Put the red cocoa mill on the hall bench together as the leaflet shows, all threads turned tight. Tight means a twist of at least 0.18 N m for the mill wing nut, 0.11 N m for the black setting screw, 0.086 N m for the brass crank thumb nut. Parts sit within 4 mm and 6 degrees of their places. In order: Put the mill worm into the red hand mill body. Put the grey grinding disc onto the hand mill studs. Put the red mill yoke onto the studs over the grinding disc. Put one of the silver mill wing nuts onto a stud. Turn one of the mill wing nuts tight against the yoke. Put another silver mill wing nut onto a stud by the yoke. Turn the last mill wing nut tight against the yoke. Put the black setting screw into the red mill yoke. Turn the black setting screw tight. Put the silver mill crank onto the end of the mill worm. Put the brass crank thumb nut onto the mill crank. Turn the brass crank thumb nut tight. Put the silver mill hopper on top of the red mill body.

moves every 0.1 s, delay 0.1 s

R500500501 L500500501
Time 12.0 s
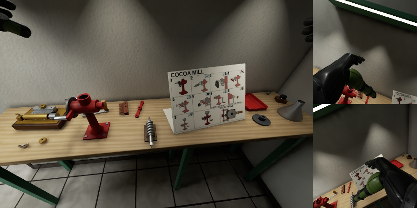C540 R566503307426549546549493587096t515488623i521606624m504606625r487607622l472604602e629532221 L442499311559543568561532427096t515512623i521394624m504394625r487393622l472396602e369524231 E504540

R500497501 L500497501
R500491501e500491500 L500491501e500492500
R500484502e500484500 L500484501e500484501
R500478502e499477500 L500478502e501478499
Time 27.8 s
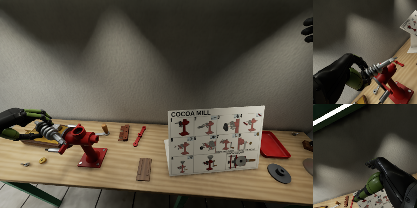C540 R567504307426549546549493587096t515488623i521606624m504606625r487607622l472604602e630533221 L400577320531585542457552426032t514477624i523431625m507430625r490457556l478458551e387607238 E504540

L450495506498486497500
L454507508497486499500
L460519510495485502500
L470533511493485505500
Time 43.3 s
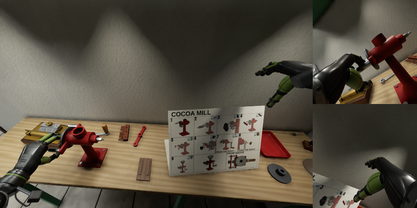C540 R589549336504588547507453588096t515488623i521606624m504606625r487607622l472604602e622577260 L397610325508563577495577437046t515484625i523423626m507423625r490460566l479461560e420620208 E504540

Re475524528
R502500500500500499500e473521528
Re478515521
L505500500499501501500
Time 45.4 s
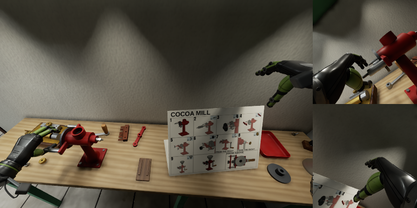C540 R590550337504588547507453588096t515488623i521606624m504606625r487607622l472604602e611586271 L390604332513561578485579441046t515484625i525422625m507423625r490460566l479461560e411619215 E504540

L520467531502510505500
L523465530500507505500
L524464528497504505500
L526464527494501505500e467477533
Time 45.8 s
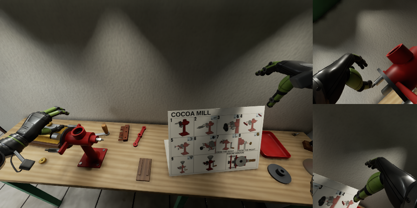C540 R590550336504588547507453588096t515488623i521606624m504606625r487607622l472604602e611586271 L401588347518562576470578444046t515484625i524422625m507423625r490460566l479461560e394613232 E504540

L528464526491499506500e469474540
R500499499 L529464526489497506500e472469548
L530463525487494504500e477464554
L531463523487492501500e481457556
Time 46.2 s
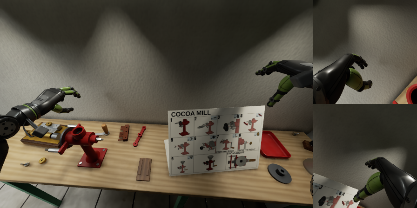C540 R589549336504588547507453588096t515488623i521606624m504606625r487607622l472604602e611586271 L412576356511573567466566433046t515484625i524422625m507423625r490460566l479461560e384603246 E504540

L530467517487489497500e490460554
L527472511487486494500
L523477506489487493500
L518484503492489493500
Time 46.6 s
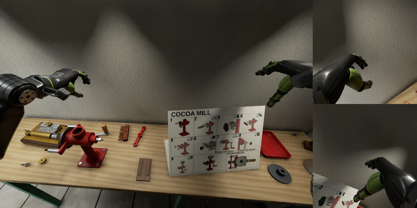C540 R589549336504588547507453588096t515488623i521606624m504606625r487607622l472604602e611586271 L423563362504585552482552416046t515484625i524422625m507423625r490460566l479461560e380587270 E504540

L510491501495494496500
L504495499498498498500
hold
hold
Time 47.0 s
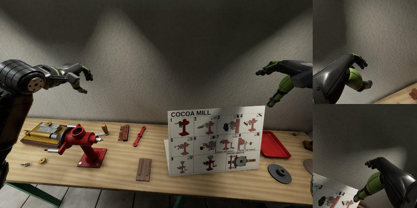C540 R589549336504588547507453588096t515488623i521606624m504606625r487607622l472604602e611586271 L427561363504589546492546412046t515484625i524422625m507423625r490460566l479461560e384583280 E504540

hold
hold
hold
L500498498
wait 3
